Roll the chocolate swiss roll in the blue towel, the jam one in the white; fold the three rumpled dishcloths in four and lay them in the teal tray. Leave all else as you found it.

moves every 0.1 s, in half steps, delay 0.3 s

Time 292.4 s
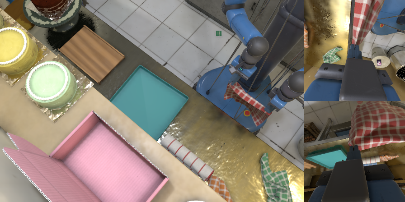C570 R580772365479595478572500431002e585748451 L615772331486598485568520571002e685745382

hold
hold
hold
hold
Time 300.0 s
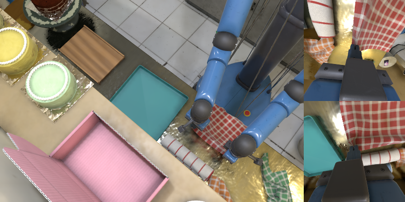C570 R536788319498600498572500431002e567733395 L571788285497600498569503572002e633739340

R488488486498500502500 L488488486498500502500
R494492494 L494494494
hold
hold
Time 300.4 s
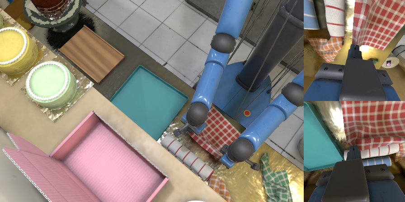C570 R531784314496600496572500431002e564729390 L566784280495600496569506572002e628735336

hold
R506504504498502502500 L506504502498502502500
R514510508496504504500 L510510502494506504500
R522514514494506506500 L516516506492510508500
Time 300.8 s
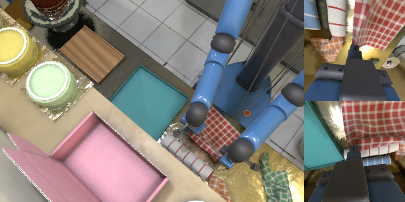C570 R530783313496600495572500431002e564729390 L566783279495600495569507572002e628735335

R528512518494508508500 L520518508492512510500
R528514520494510508500 L522518512490512510500
R528514520492510508500 L520516514490510510500
R528514520492508508500 L520512516490506512500
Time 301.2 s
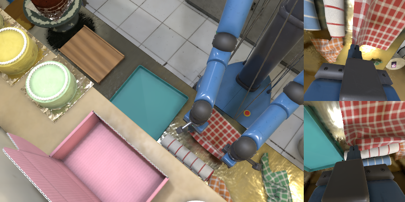C570 R534786315492599492570500428002e567732393 L568786280491599492572513568002e631737338

R526512520492506510500 L522508516488502514500
R526508520490504512500 L524506518488502514500
R526506522488502514500 L524506520488500514500
R526506522488500514500 L524506522488500514500
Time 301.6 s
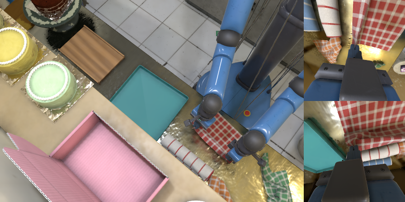C570 R540789319485598487565500424002e572738402 L573789283481597485575524562002e640743345

R526506522488500514500 L524506522488500514500
R524508522486500516500 L524508520488500514500
R524510520486500516500 L522512518488500514500
R524512520488500514500 L520514518488500514500
